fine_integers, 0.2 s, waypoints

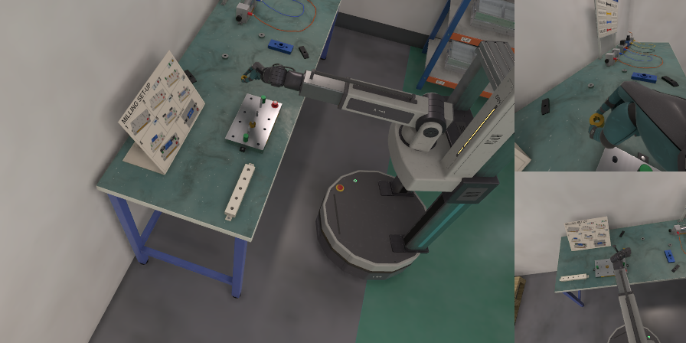R 779 -286 127, 66 -11 -74, -16 -99 0, 5, tips 16 28 122, 16 64 123, 7 32 70, -8 29 64, -17 31 57. Base. Camera 833 1075 1415, -7 -55 -83, -100 1 7
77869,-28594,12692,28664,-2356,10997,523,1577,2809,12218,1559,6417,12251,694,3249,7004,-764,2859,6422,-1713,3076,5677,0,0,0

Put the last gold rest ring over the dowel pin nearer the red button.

75591,-23474,12307,28707,-2336,10973,0,1757,4461,11726,1755,5015,11964,682,3248,7073,-792,2917,6376,-1666,3085,5749,-8,5,0
